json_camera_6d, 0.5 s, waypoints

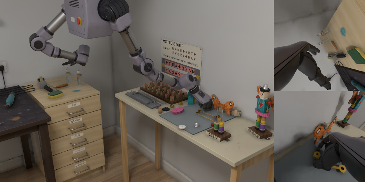R 427 101 1950, 17 75 63, 81 25 -53, 22, tips 15 21 124, 23 72 126, 5 44 74, -11 40 66, -27 38 59. L -495 -195 2241, -89 38 26, -23 13 -96, 96, tips 15 12 123, 26 -105 124, 5 -106 125, -16 -106 122, -40 -102 103. Base. Camera 1643, -3 -93 -37
{"right": {"position": [0.427, 0.101, 1.950], "rotation": [0.557, -0.607, 0.567, 0.812, 0.254, -0.526], "gripper": 0.022, "thumb": [0.015, 0.021, 0.124], "index": [0.023, 0.072, 0.126], "middle": [0.005, 0.044, 0.074], "ring": [-0.011, 0.040, 0.066], "little": [-0.027, 0.038, 0.059]}, "left": {"position": [-0.495, -0.195, 2.241], "rotation": [0.396, 0.918, 0.027, -0.233, 0.129, -0.964], "gripper": 0.096, "thumb": [0.015, 0.012, 0.123], "index": [0.026, -0.105, 0.124], "middle": [0.005, -0.106, 0.125], "ring": [-0.016, -0.106, 0.122], "little": [-0.040, -0.102, 0.103]}, "base": [0.000, 0.000, 0.000]}

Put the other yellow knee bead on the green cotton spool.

{"right": {"position": [0.426, 0.101, 1.950], "rotation": [0.557, -0.606, 0.567, 0.812, 0.255, -0.525], "gripper": 0.011, "thumb": [0.015, 0.028, 0.124], "index": [0.021, 0.061, 0.126], "middle": [0.005, 0.044, 0.073], "ring": [-0.011, 0.040, 0.066], "little": [-0.027, 0.038, 0.059]}, "left": {"position": [-0.495, -0.195, 2.242], "rotation": [0.396, 0.918, 0.026, -0.233, 0.128, -0.964], "gripper": 0.096, "thumb": [0.015, 0.012, 0.123], "index": [0.026, -0.105, 0.124], "middle": [0.005, -0.106, 0.125], "ring": [-0.016, -0.106, 0.122], "little": [-0.040, -0.102, 0.103]}, "base": [0.000, 0.000, 0.000]}
